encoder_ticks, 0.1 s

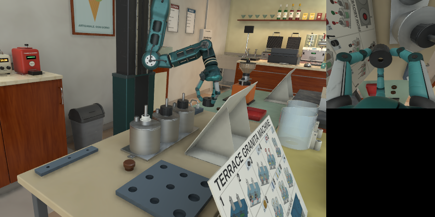R joints -29 -17 130 -34 -90 -127, 307 56 976, 0 1 -100, -85 52 0, 50, tips 0 -34 152, 29 17 152, -28 16 152. Torso joints 839. Base. Camera 748 -948 1246, -55 78 -29, 81 59 5
1720,1857,3525,1665,1022,607,50,0,-34,152,29,17,152,-28,16,152,839,0,0,2048

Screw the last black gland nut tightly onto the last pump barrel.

1869,1829,3566,1681,1040,560,35,0,-21,148,13,8,146,-13,7,147,839,0,0,2048
